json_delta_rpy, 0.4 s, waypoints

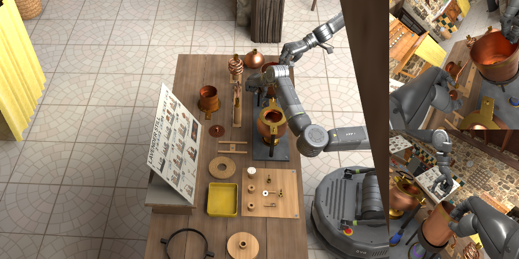R 514 -128 244, 44 36 -82, 62 54 57, 0, tips 15 38 123, 23 54 125, 5 53 125, -10 43 56, -22 42 51. L 604 46 228, 3 -2 -100, -83 56 -4, 24, tips 15 -19 125, 15 -74 126, 6 -43 74, -10 -40 66, -22 -39 59. Base. Camera 411 1479 1636, 21 -63 -75, -96 -26 -5

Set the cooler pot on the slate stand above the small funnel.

{"right": {"position": {"x": -0.3, "y": -0.6, "z": -9.7}, "rotation": {"roll": 0.3, "pitch": -0.3, "yaw": 0.0}, "thumb": {"thumb_x": 4.2, "thumb_y": 21.0, "thumb_z": -8.8}, "index": {"index_x": -2.3, "index_y": -12.4, "index_z": -5.2}, "middle": {"middle_x": -0.2, "middle_y": -14.7, "middle_z": -9.5}, "ring": {"ring_x": -0.1, "ring_y": 0.2, "ring_z": -0.3}, "little": {"little_x": 0.3, "little_y": 0.1, "little_z": 0.1}}, "left": {"position": {"x": -0.2, "y": -0.1, "z": 0.2}, "thumb": {"thumb_x": 0.1, "thumb_y": 0.1, "thumb_z": 0.0}, "index": {"index_x": -0.2, "index_y": 0.7, "index_z": -0.1}, "middle": {"middle_x": -0.1, "middle_y": 0.0, "middle_z": -0.1}, "ring": {"ring_x": 0.0, "ring_y": 0.1, "ring_z": 0.0}, "little": {"little_x": 0.2, "little_y": 0.0, "little_z": 0.1}}, "base": {"forward": 0.1, "left": 0.0, "turn_left": 0.0}}
